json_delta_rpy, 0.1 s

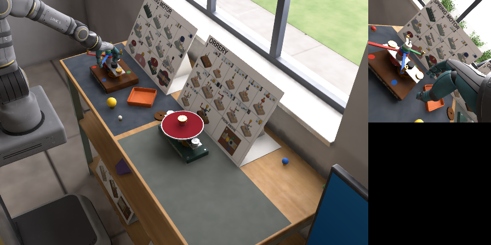R 435 132 148, 0 6 -100, 99 14 1, 49, tips 13 9 105, 20 70 106, 6 71 105. Base. Camera 1 -1200 1043, 38 64 -66, 86 -51 0

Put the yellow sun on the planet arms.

{"arm": {"position": {"x": -2.8, "y": -6.8, "z": -4.5}, "rotation": {"roll": -0.1, "pitch": 0.1, "yaw": 1.7}}}
